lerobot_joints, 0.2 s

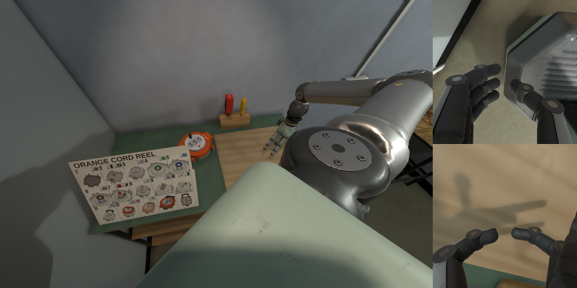R joints 83 104 -115 88 -58 5 -9, 230 -680 870, 1 4 -100, 12 99 4, 17, tips 0 -18 129, 23 99 132, 0 16 131, -23 103 129. L joints 19 24 -128 48 -1 -18 -145, 121 283 436, 1 -1 -100, 1 -100 1, 13, tips 0 17 145, 23 -15 147, 0 -15 147, -23 -15 147. Torso joints 819. Base. Head -46 52. Camera 105 -56 1539, 43 -44 -79, -72 -70 0
{"right_j1.pos": 82.6, "right_j2.pos": 104.2, "right_j3.pos": -114.9, "right_j4.pos": 87.5, "right_j5.pos": -58.1, "right_j6.pos": 5.3, "right_j7.pos": -9.4, "right_grip.pos": 13, "right_thumb_x.pos": 0.0, "right_thumb_y.pos": -18.2, "right_thumb_z.pos": 129.2, "right_index_x.pos": 23.0, "right_index_y.pos": 99.3, "right_index_z.pos": 132.2, "right_middle_x.pos": 0.0, "right_middle_y.pos": 16.3, "right_middle_z.pos": 131.2, "right_ring_x.pos": -23.0, "right_ring_y.pos": 102.5, "right_ring_z.pos": 129.2, "left_j1.pos": 19.0, "left_j2.pos": 24.2, "left_j3.pos": -127.8, "left_j4.pos": 48.3, "left_j5.pos": -0.5, "left_j6.pos": -17.6, "left_j7.pos": -145.3, "left_grip.pos": 11, "left_thumb_x.pos": 0.0, "left_thumb_y.pos": 16.5, "left_thumb_z.pos": 144.8, "left_index_x.pos": 23.0, "left_index_y.pos": -14.6, "left_index_z.pos": 146.6, "left_middle_x.pos": 0.0, "left_middle_y.pos": -14.6, "left_middle_z.pos": 146.6, "left_ring_x.pos": -23.0, "left_ring_y.pos": -14.6, "left_ring_z.pos": 146.6, "t1.pos": 819.4, "forward.pos": 0.0, "left.pos": 0.0, "turn_left.pos": 0.0, "pan.pos": -45.7, "tilt.pos": 51.7}

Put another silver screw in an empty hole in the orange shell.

{"right_j1.pos": 79.7, "right_j2.pos": 110.0, "right_j3.pos": -115.0, "right_j4.pos": 89.9, "right_j5.pos": -55.7, "right_j6.pos": 5.7, "right_j7.pos": -17.5, "right_grip.pos": 13, "right_thumb_x.pos": 0.0, "right_thumb_y.pos": -18.4, "right_thumb_z.pos": 129.3, "right_index_x.pos": 23.0, "right_index_y.pos": 102.4, "right_index_z.pos": 128.9, "right_middle_x.pos": 0.0, "right_middle_y.pos": 16.4, "right_middle_z.pos": 131.1, "right_ring_x.pos": -23.0, "right_ring_y.pos": 102.9, "right_ring_z.pos": 129.1, "left_j1.pos": 19.0, "left_j2.pos": 24.2, "left_j3.pos": -127.8, "left_j4.pos": 48.1, "left_j5.pos": -0.6, "left_j6.pos": -17.6, "left_j7.pos": -145.3, "left_grip.pos": 11, "left_thumb_x.pos": 0.0, "left_thumb_y.pos": 16.9, "left_thumb_z.pos": 144.9, "left_index_x.pos": 23.0, "left_index_y.pos": -15.4, "left_index_z.pos": 146.6, "left_middle_x.pos": 0.0, "left_middle_y.pos": -15.4, "left_middle_z.pos": 146.6, "left_ring_x.pos": -23.0, "left_ring_y.pos": -15.4, "left_ring_z.pos": 146.6, "t1.pos": 819.3, "forward.pos": 0.0, "left.pos": 0.0, "turn_left.pos": 0.0, "pan.pos": -45.7, "tilt.pos": 51.7}
